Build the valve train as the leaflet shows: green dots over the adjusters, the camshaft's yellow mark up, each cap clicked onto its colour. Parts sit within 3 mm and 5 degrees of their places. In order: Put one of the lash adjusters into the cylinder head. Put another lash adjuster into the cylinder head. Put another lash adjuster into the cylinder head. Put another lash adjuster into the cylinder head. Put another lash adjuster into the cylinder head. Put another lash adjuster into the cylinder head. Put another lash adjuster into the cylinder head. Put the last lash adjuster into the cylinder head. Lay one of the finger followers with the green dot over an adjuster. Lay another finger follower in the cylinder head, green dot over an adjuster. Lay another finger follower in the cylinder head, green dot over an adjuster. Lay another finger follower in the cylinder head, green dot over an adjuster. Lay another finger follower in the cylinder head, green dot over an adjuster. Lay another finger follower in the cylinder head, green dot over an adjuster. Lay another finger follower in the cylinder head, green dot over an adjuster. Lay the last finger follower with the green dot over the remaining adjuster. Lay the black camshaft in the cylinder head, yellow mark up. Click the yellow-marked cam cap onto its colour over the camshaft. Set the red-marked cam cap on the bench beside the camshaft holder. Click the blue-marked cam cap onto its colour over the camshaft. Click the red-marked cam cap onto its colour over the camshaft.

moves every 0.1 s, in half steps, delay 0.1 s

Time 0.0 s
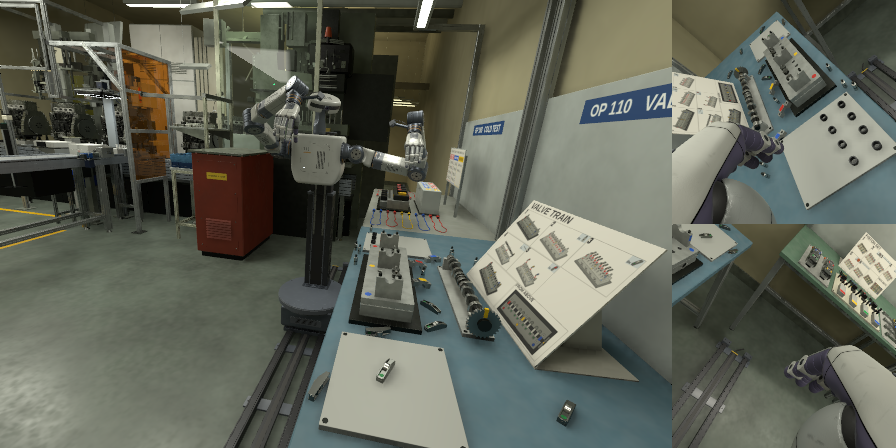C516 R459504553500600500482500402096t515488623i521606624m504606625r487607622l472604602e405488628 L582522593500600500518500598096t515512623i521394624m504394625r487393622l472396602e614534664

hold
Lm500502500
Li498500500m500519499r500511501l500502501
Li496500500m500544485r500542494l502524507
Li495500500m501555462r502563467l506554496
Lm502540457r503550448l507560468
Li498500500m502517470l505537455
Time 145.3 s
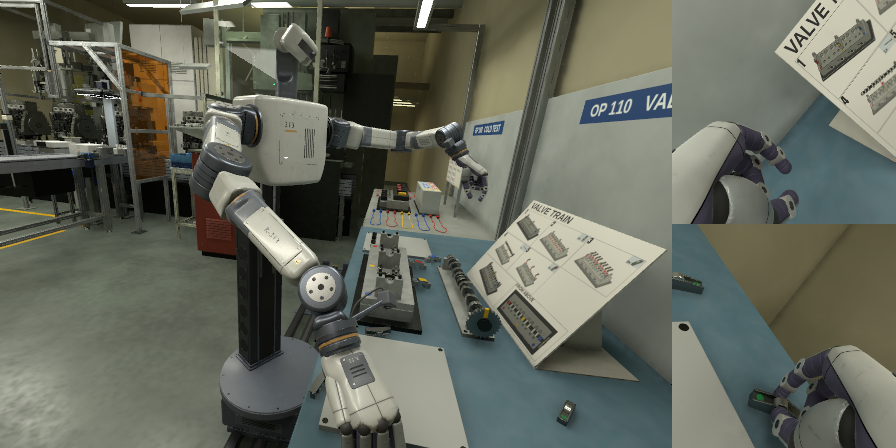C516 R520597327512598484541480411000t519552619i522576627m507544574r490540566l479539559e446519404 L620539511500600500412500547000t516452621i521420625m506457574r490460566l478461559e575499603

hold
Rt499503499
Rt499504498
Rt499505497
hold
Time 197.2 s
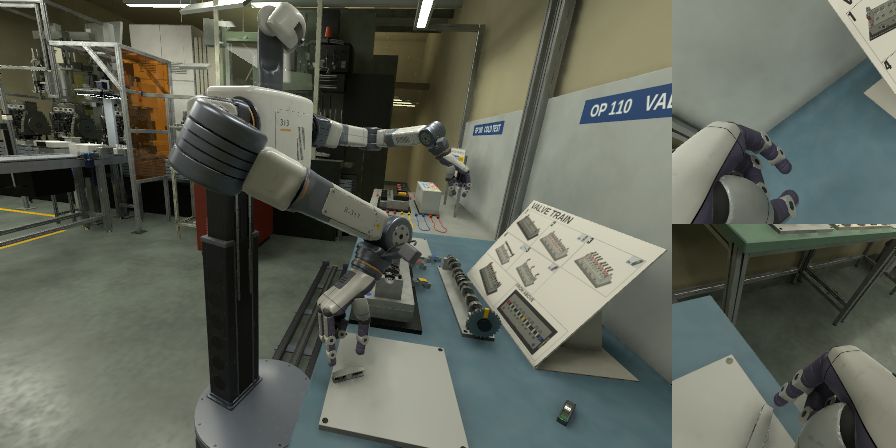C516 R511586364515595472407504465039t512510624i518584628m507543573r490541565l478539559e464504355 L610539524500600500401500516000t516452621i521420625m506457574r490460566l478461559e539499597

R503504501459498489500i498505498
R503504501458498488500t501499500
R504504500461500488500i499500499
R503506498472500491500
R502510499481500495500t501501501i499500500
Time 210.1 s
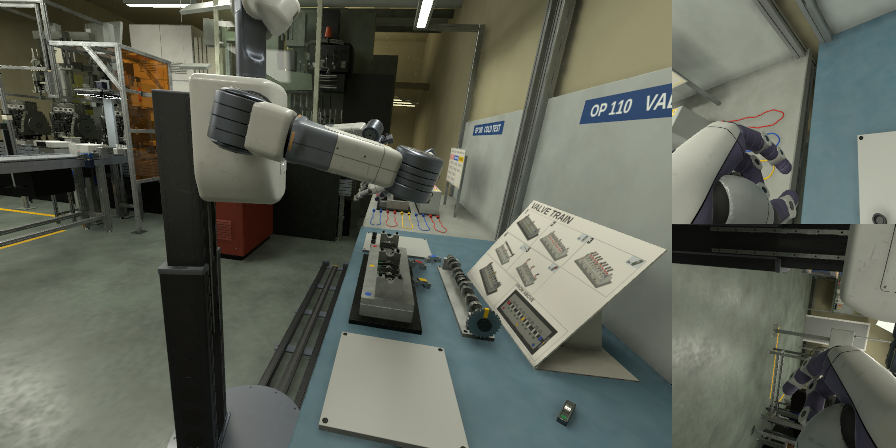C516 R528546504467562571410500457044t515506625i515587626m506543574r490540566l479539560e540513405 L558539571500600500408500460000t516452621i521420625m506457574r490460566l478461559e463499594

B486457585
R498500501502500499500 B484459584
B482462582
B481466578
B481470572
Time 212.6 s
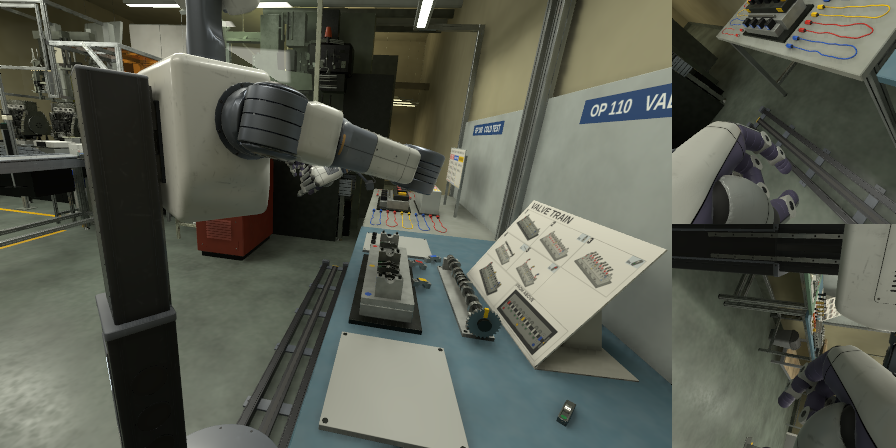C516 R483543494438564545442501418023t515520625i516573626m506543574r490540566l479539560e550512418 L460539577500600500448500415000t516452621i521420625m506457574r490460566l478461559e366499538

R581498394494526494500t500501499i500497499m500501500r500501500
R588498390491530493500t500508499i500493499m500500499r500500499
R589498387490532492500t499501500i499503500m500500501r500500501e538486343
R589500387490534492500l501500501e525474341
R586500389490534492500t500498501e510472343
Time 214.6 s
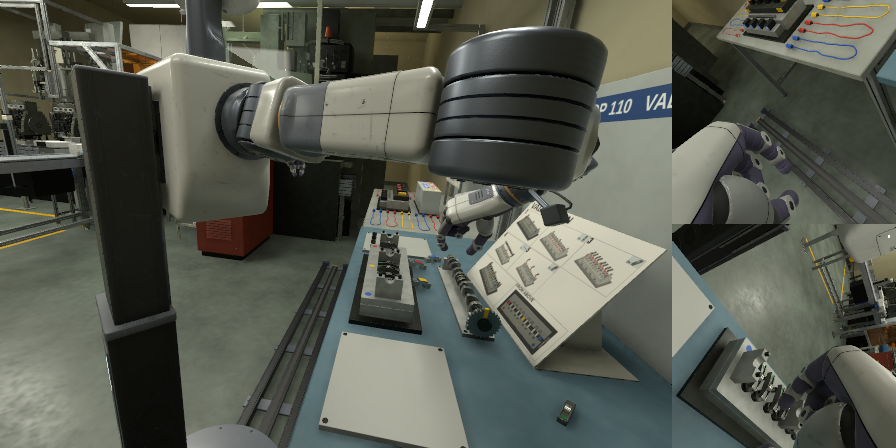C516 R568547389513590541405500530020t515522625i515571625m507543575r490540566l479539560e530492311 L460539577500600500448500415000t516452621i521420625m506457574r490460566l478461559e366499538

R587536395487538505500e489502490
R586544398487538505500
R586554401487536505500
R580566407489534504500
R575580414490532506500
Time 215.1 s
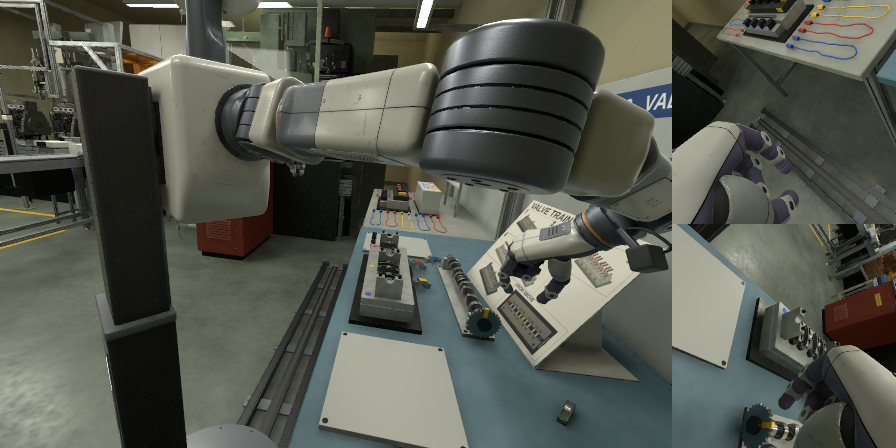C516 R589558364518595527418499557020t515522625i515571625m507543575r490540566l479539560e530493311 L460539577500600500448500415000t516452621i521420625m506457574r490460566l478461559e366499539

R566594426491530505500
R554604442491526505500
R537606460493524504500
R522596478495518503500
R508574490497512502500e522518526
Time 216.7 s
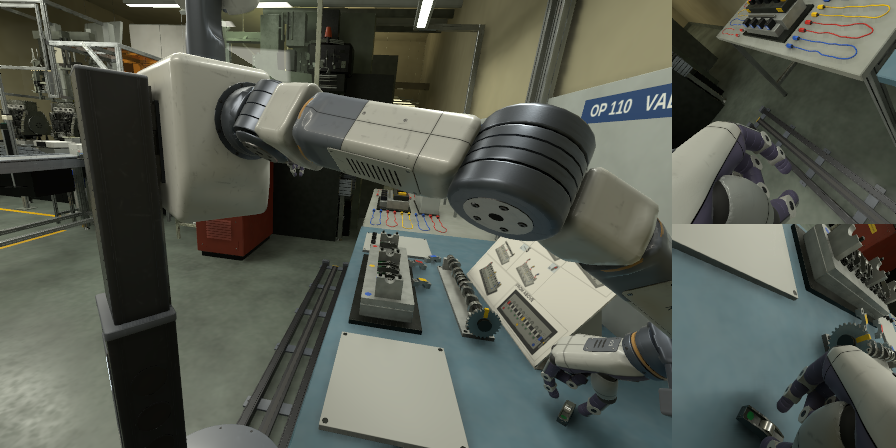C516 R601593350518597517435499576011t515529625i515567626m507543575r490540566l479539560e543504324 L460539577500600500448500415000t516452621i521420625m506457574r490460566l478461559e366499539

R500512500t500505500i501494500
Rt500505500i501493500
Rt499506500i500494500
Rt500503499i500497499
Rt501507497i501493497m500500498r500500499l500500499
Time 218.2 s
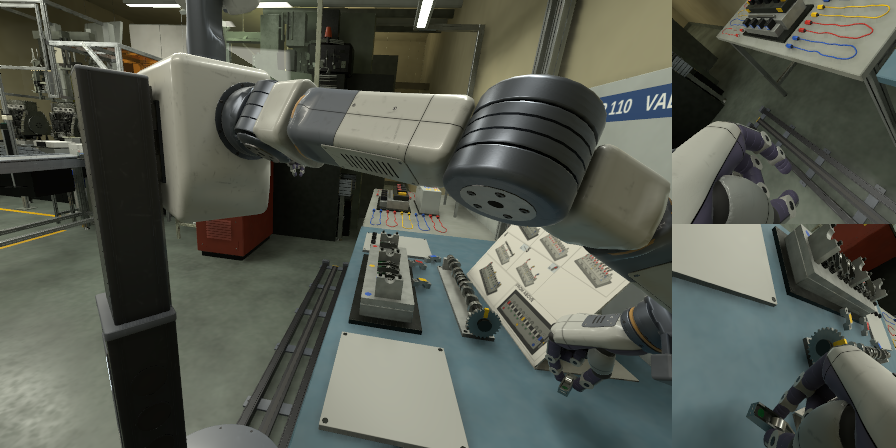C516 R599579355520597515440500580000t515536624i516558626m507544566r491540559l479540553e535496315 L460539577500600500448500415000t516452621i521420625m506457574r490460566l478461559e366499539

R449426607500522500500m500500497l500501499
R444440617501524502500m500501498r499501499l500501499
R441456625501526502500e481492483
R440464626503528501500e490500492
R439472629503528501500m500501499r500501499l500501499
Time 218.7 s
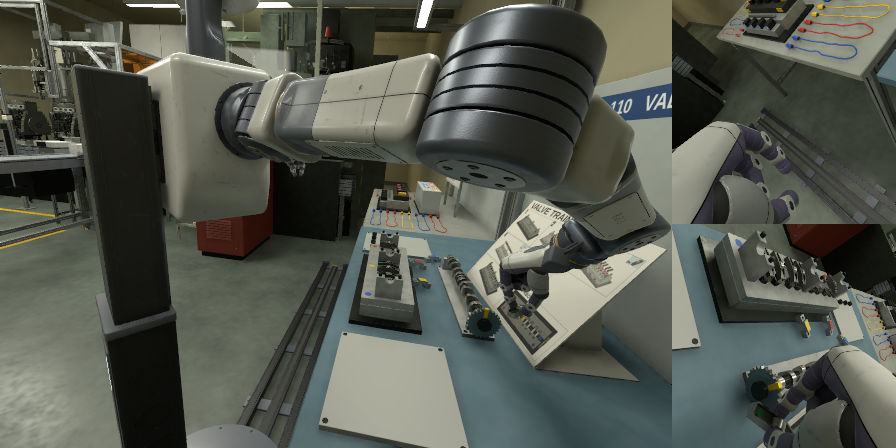C516 R586564381522597510457500590001t515536624i516558626m507545563r490541557l479541552e528492309 L460539577500600500448500415000t516452621i521420625m506457574r490460566l478461559e366499539

R437480630501528502500
R437486633501528502500
R437490633500530500500
R437492633502530499500
R437496633502530499500
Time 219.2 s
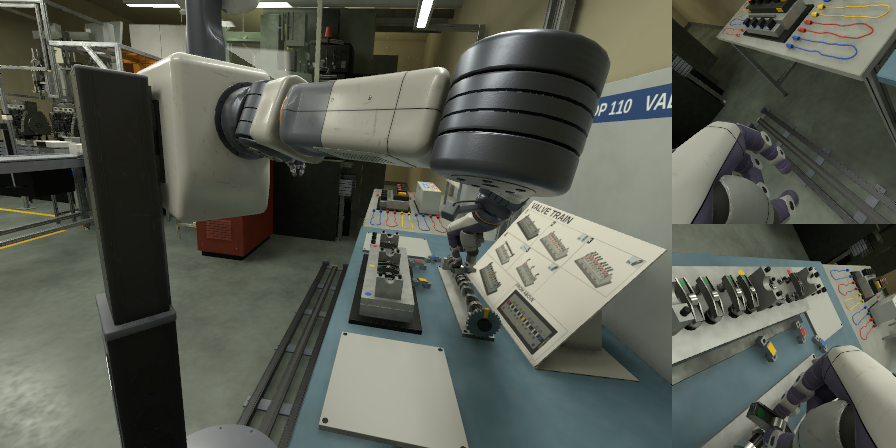C516 R572560412524597505479501598001t515536624i516558626m507546563r490542556l478542551e536495316 L460539577500600500448500415000t516452621i521420625m506457574r490460566l478461559e366499539

R438498632501528502500
R440500631501528502500
R440502631500528500500e574544621
R439504629502526499500e566544635
R441512628502524499500e556546646
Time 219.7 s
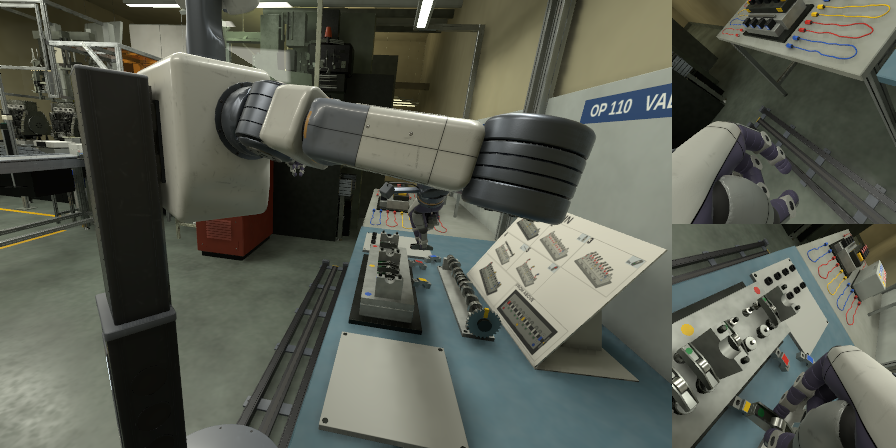C516 R557560443524597499502500600001t515536624i516558626m507546563r490542556l478542551e553505341 L460539577500600500448500415000t516452621i521420625m506457574r490460566l478461559e366499539

R443524620502520499500
R453540597500518500500
R465552571500514500500
R481550539
R491540517502504499500
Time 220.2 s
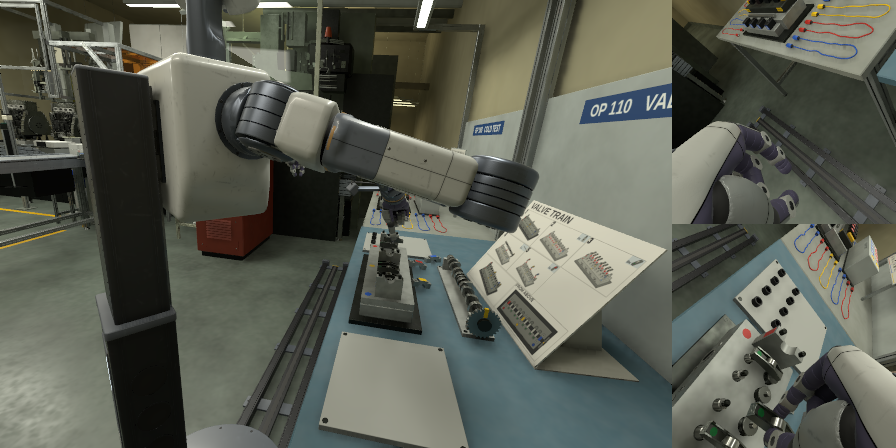C516 R546568467524597496516500599001t515536624i516558626m507546563r490542556l478542551e558517367 L460539577500600500448500415000t516452621i521420625m506457574r490460566l478461559e366499539

R498526501
R500514500
R500506500
hold
hold
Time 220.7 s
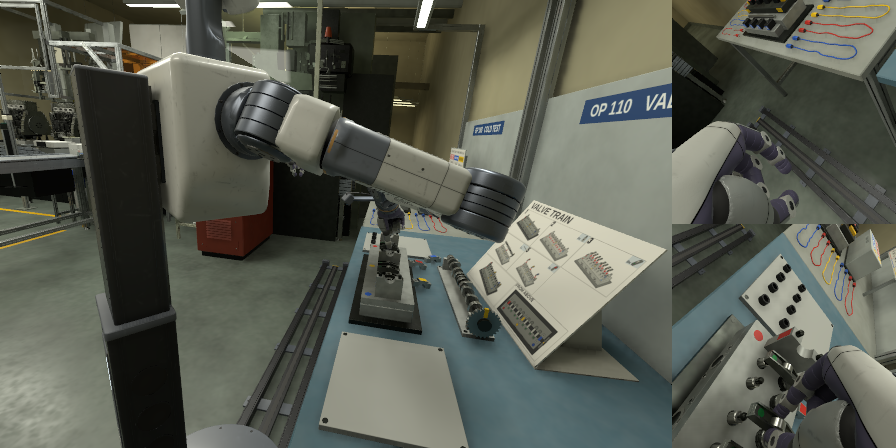C516 R546573468524597496517499598001t515536624i516558626m507546563r490542556l478542551e558519367 L460539577500600500448500415000t516452621i521420625m506457574r490460566l478461559e366499539

hold
R501506497502502499500
R500512496506504499500
R500516496
R501514497
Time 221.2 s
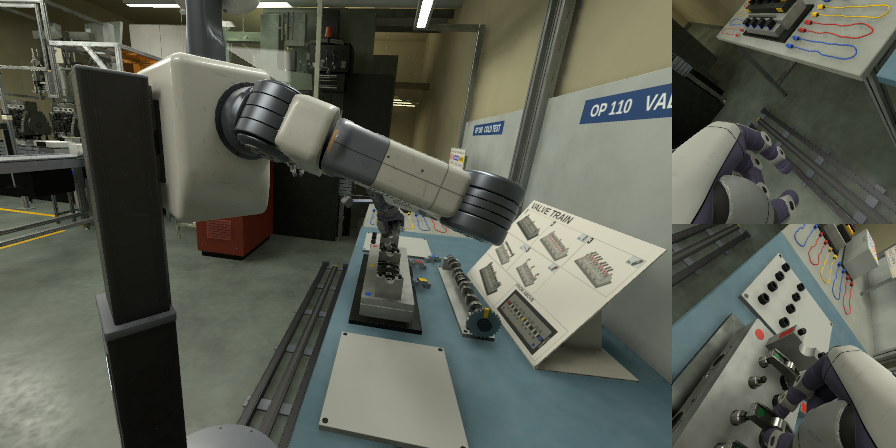C516 R546574467524597498519497598001t515536624i516558626m507546563r490542556l478542551e557521366 L460539577500600500448500415000t516452621i521420625m506457574r490460566l478461559e366499539

R500512500
R501510502
hold
R500504500
hold
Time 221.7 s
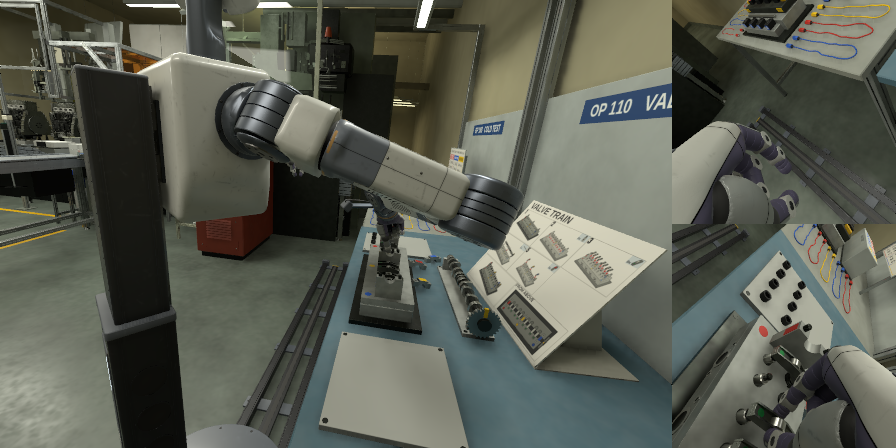C516 R546576468525597498519497598001t515536624i516558626m507546563r490542556l478542551e557522366 L460539577500600500448500415000t516452621i521420625m506457574r490460566l478461559e366499539

hold
hold
Rt501506498i500494498
Rt499500500i500499500
Rt500498500i500502500
Rt500496500i500504500
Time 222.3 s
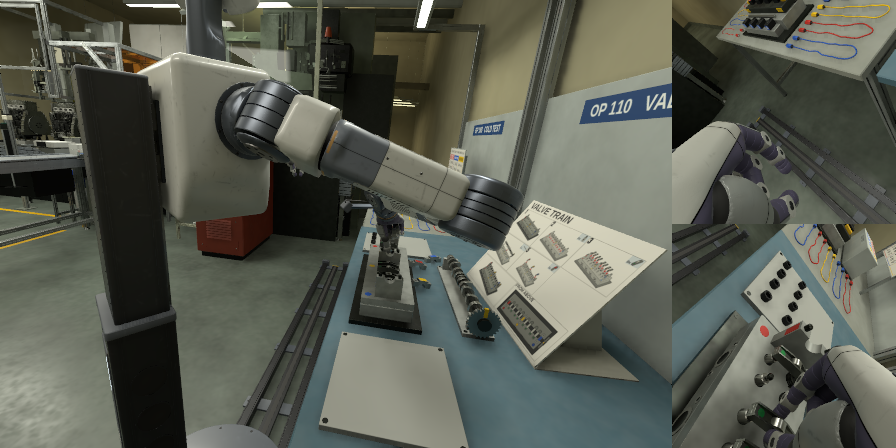C516 R546577467525597499519497598004t515534625i516560626m507546563r490542556l478542551e557522366 L460539577500600500448500415000t516452621i521420625m506457574r490460566l478461559e366499539

hold
Rt500498500m500500501
Rm500500502r500499502l500499501
hold
R500498500m500500502l500499501
R500494500r500500501l501500501
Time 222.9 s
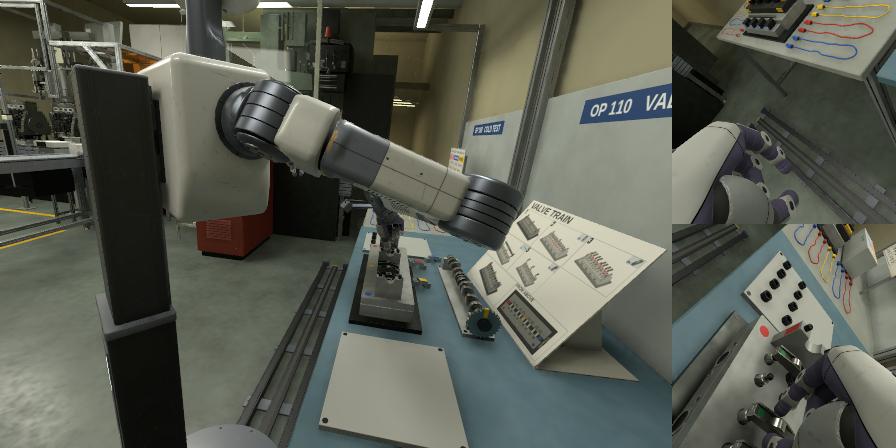C516 R546577467525597499519497598008t515531624i516563626m507545564r490541558l478541552e557522366 L460539577500600500448500415000t516452621i521420625m506457574r490460566l478461559e366499539

R500486500m500499501r500500501l501500501
R500480500m500500502r500500502l500500503
R500480500m500497504r500498503l500499503
R500484500i499499500m500498505r500498503
R500490500m500500503r500498503l500500502
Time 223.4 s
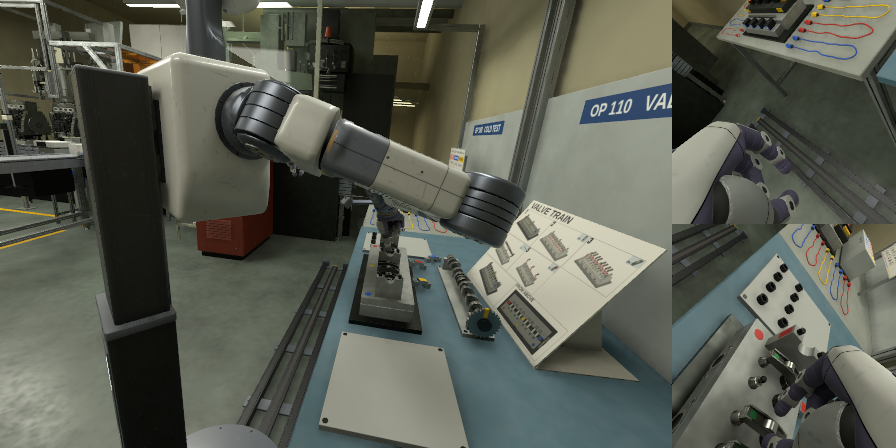C516 R546573468525597499519497598007t515531625i516563626m507543568r490540561l478540555e557520366 L460539577500600500448500415000t516452621i521420625m506457574r490460566l478461559e366499539

Rm500500502r500500502l500500502e504490502
Rm499500502r500500502
Ri500500499m499500502r500500502l500500502
Rm500500502r500500502
R500498500t500496500i500505500m500500502r500501502l501499502
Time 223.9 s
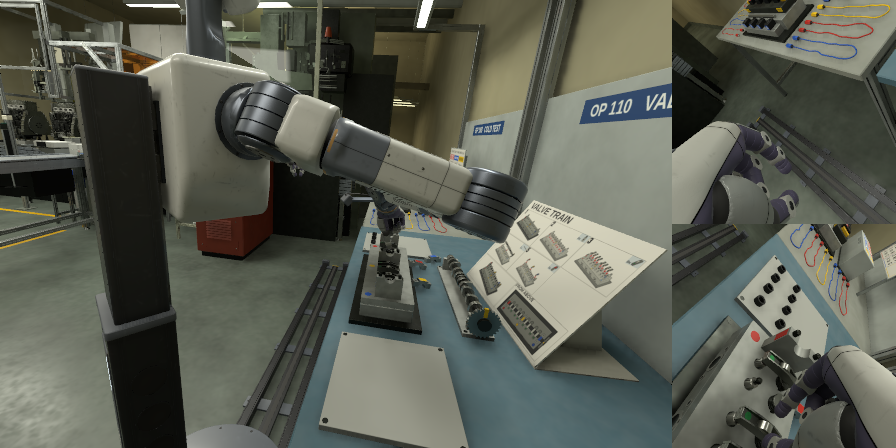C516 R546572468525597499519497598006t515531625i515562625m506543572r490539564l478540558e558519366 L460539577500600500448500415000t516452621i521420625m506457574r490460566l478461559e366499539

R502492499t500491500i500509500m500500502
R501482497
R502466492500496500500
R502452480500492500500
R508446451499488503500
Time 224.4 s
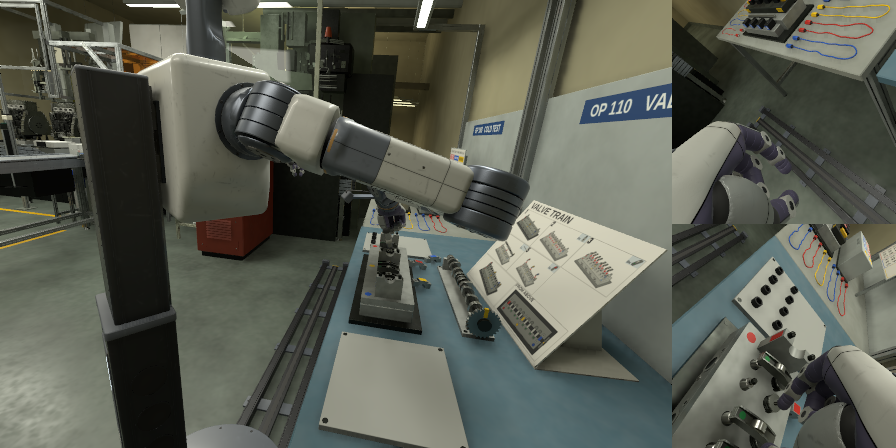C516 R546569467525597499518497598019t515523625i515571625m506543574r490540566l479539559e558517365 L460539577500600500448500415000t516452621i521420625m506457574r490460566l478461559e366499539

R512452421500484504500
R518464389500478504500
R521478369499472505500
R523488359499466505500
R523494359500464507500
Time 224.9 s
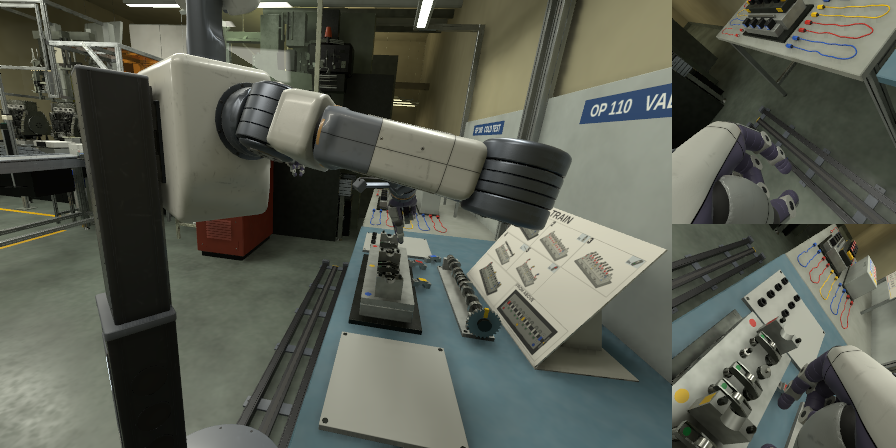C516 R549559444522598502501497600020t515522624i515571625m506543574r490540566l479539559e550504334 L460539577500600500448500415000t516452621i521420625m506457574r490460566l478461559e366499538

R525500358498462508500
R524502356496462509500
R525502358495460508500
R525500358497458506500
R525500358497458506500e430474448
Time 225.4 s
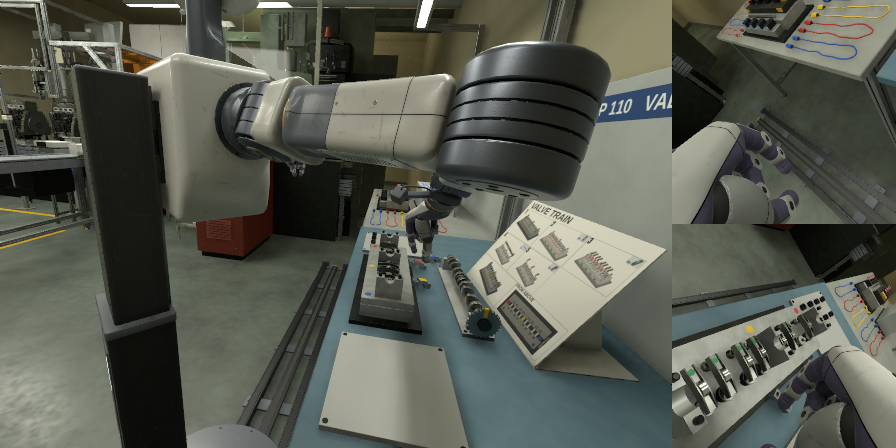C516 R554558414516599506473498596020t515522625i515571625m506543574r490540566l479539559e532493312 L460539577500600500448500415000t516452621i521420625m506457574r490460566l478461559e366499538

R522502357496458509500
R523504359495456508500
R524508356493456509500
R525512358492456507500
R523516359492458507500
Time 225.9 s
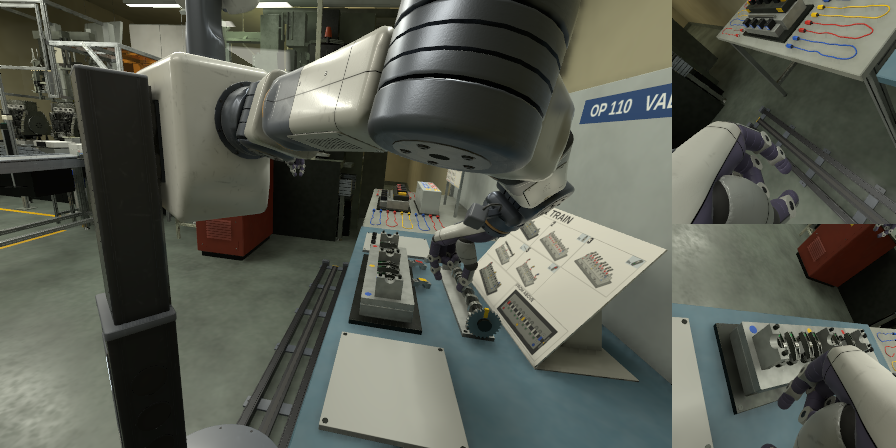C516 R559559377508599508439498579020t515522625i515571625m506543574r490540566l479539559e517488303 L460539577500600500448500415000t516452621i521420625m506457574r490460566l478461559e366499538

R523522359491458505500
R523528359491460505500
R523538361491462505500
R521550367491464505500
R519566379490466503500
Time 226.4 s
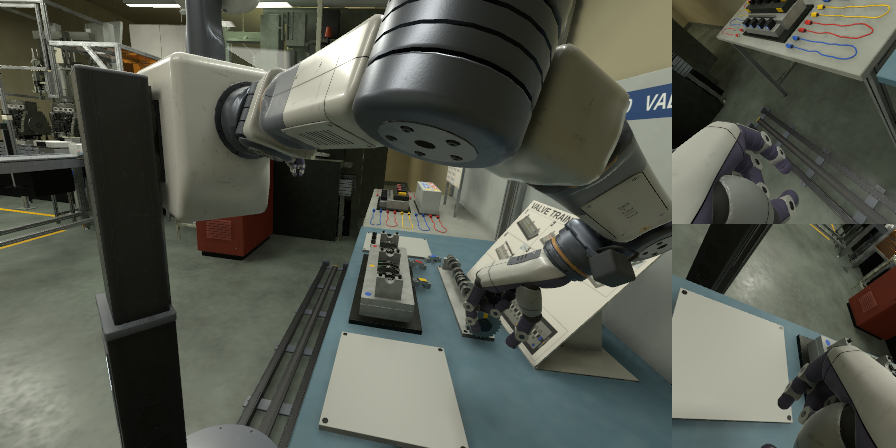C516 R564565344502600505417499556020t515522625i515571625m506543574r490540566l479539559e518487303 L460539577500600500448500415000t516452621i521420625m506457574r490460566l478461559e366499538

R517582395492468502500
R512590421494474501500
R507588449494480501500
R504570475494486501500
R503550489496492500500
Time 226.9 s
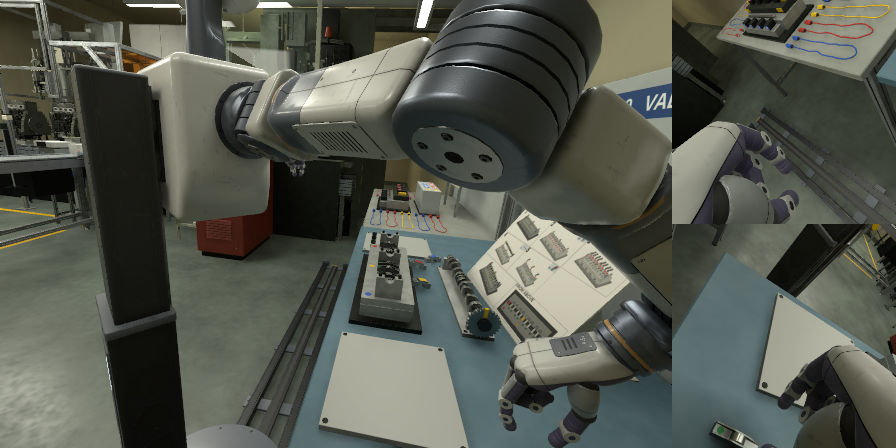C516 R567584324500600502407499537020t515522625i515571625m506543574r490540566l479539559e527491309 L460539577500600500448500415000t516452621i521420625m506457574r490460566l478461559e366499538

R501530497497496499500
R499516498
R500508500
hold
R500500500
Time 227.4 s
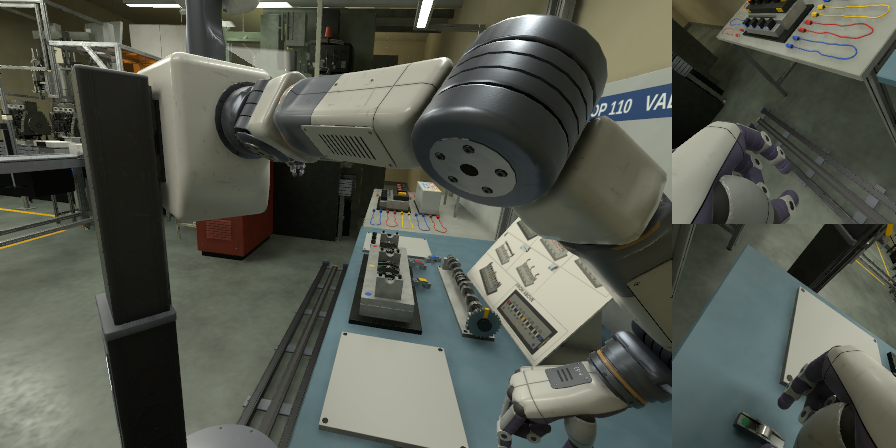C516 R567589323500600500406500535020t515522625i515571625m506543574r490540566l479539559e529493310 L460539577500600500448500415000t516452621i521420625m506457574r490460566l478461559e366499539

hold
hold
R500512500t500506500i499496500
R501524502
R501530502t500506500i500496500
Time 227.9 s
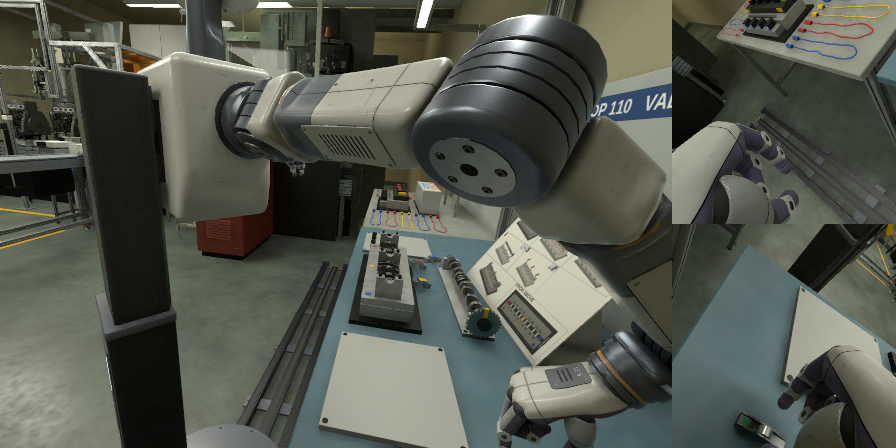C516 R567591323500600500406500535016t515525625i515569625m506543574r490540566l479539559e530493311 L460539577500600500448500415000t516452621i521420625m506457574r490460566l478461559e366499539

R500526500t500505500i500495500
R500518500t500504500i500495500
R500510500t500504500i500495500
R500504500t500505500i501495500
Rt500505500i501495500
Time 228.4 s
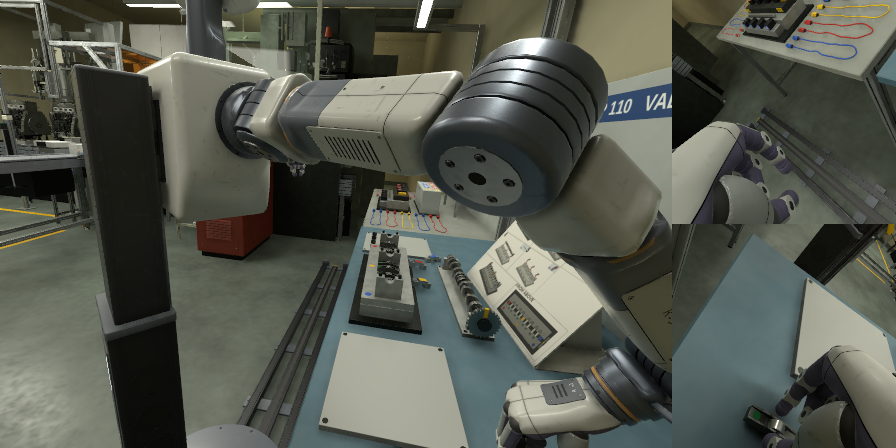C516 R567595324500600500406500535006t515532625i515562625m506543574r490540566l479539559e532495312 L460539577500600500448500415000t516452621i521420625m506457574r490460566l478461559e366499539

Rt500505500i501495500
Rt500501500i500499500
Rt500505498i500495498m500500499
Rt501510496i501491496m500500497r500500497l500500498
R500492500t501512496i502489496l501500497
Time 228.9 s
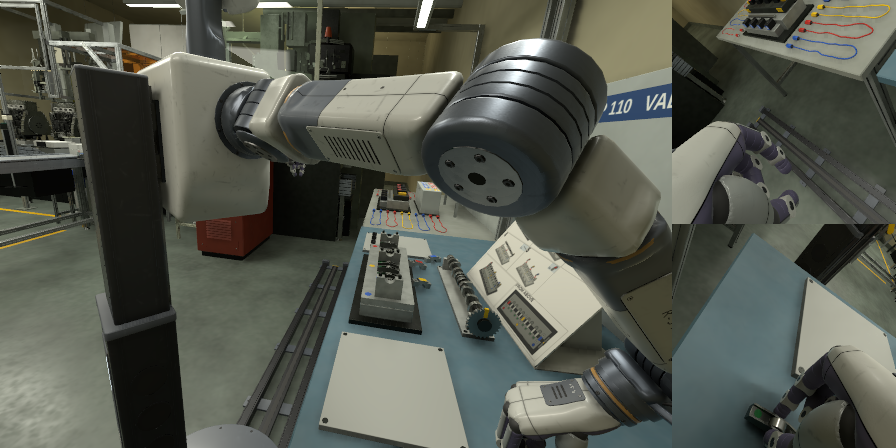C516 R567595323500600500406500535001t515535624i516559625m506543573r490540565l479539559e532495312 L460539577500600500448500415000t516452621i521420625m506457574r490460566l478461559e366499539

R500482500m500500497r500500497
R499462503500504500500m500500497r500500497l501501497
R500446507500508500500m500500497r500500497
R498426520500512500500m500500497r500500497l500500498e462480471
R495414538500516500500m500500497r500500497l500500498e457480470
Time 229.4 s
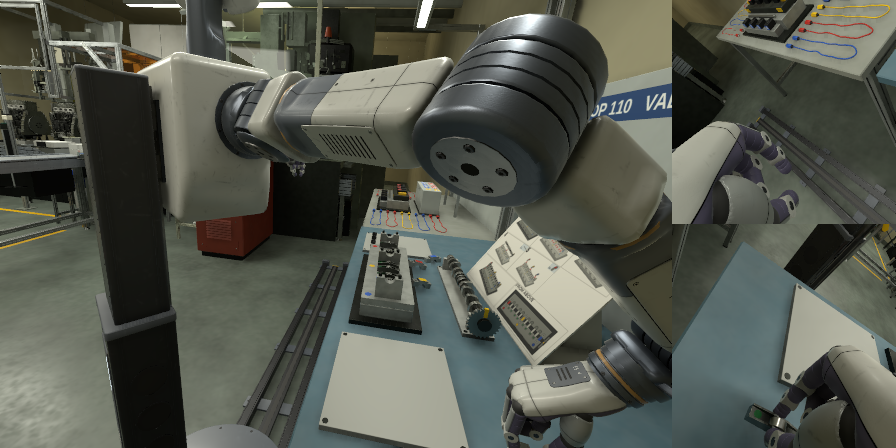C516 R567586325500600500408500539000t515536624i516559625m506543568r491540560l479540555e527492309 L460539577500600500448500415000t516452621i521420625m506457574r490460566l478461559e366499539

R490408569501520502500e459482473
R486412594501526502500m500500497r500501498l500501498e470488481
R486426618501530502500e478494487
R485440627500532500500
R482456636500532500500m500501498r499501499l500501499
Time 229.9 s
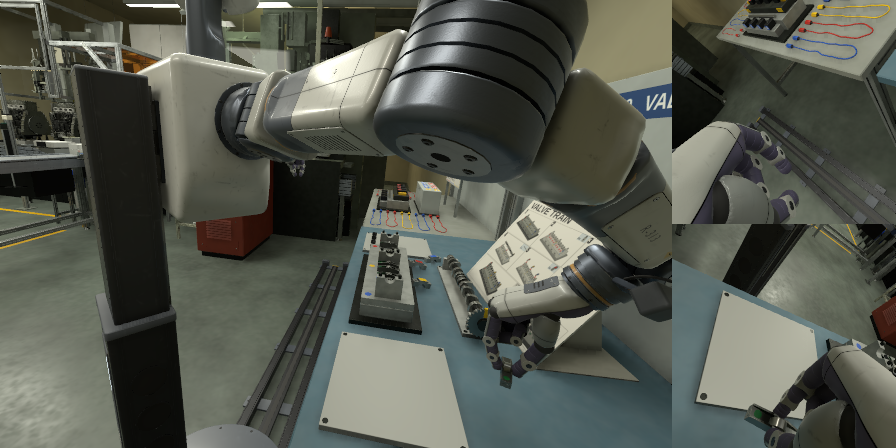C516 R564567347500600500418500557000t515536624i516559625m507544565r491540558l479541552e520489304 L460539577500600500448500415000t516452621i521420625m506457574r490460566l478461559e366499539

R482464638501534502500
R481474641503536501500
R482480643503538501500t502511497r500502499
R482486643502540499500
R482490643502540499500
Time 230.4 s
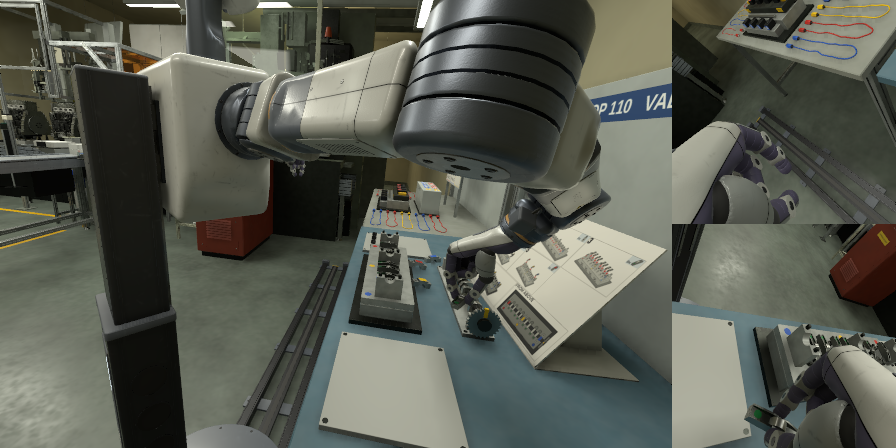C516 R560560380500600499438500578001t515536624i516559625m507545563r490542556l478542551e525491307 L460539577500600500448500415000t516452621i521420625m506457574r490460566l478461559e366499539

R482494643502540499500
R480498644503540501500
R480500644503540501500
R481502646503538501500
R481500646502538499500
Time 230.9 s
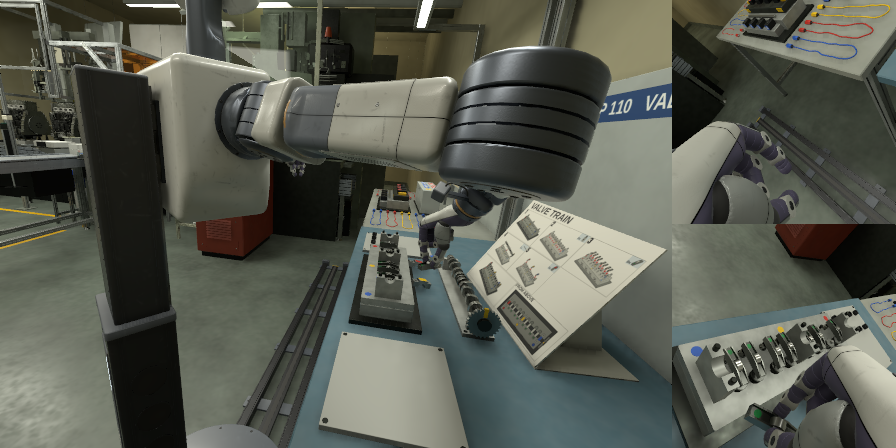C516 R556559414500600500466500594001t515536624i516559625m507545563r490543556l478541551e538496318 L460539577500600500448500415000t516452621i521420625m506457574r490460566l478461559e366499539

R481500646502538499500e571528588
R481500646502538499500
R483502645502534499500
R481504646502532499500
R481508646502532499500
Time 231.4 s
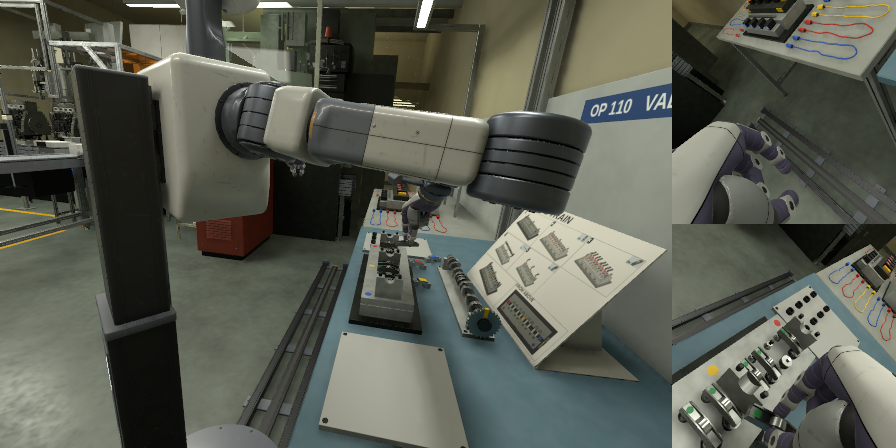C516 R552559448499600500494500600001t515536624i516559625m507545563r490543556l478541551e554503342 L460539577500600500448500415000t516452621i521420625m506457574r490460566l478461559e366499539

R483516640502530499500
R484526630501526497500
R486542606499522498500e516528614
R489554581499518498500
R494554545
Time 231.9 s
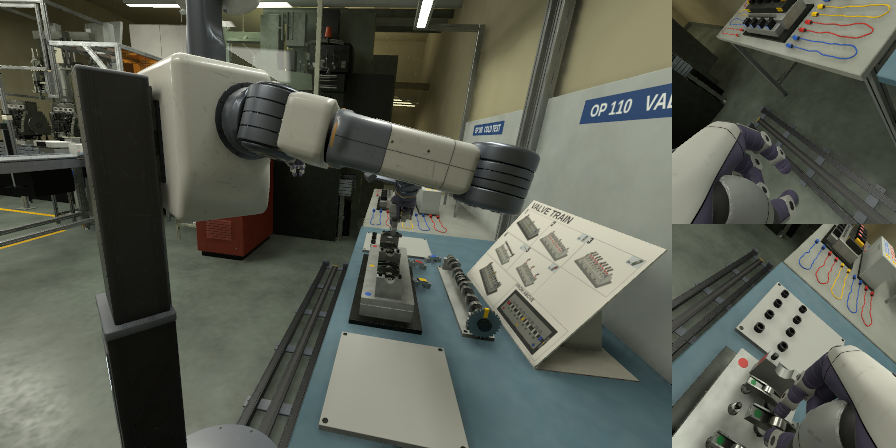C516 R548566476499600500515500599001t515536624i516559625m507545563r490543556l478541551e560510370 L460539577500600500448500415000t516452621i521420625m506457574r490460566l478461559e366499539

R498546520502506499500
R500530504
R502516499
hold
hold
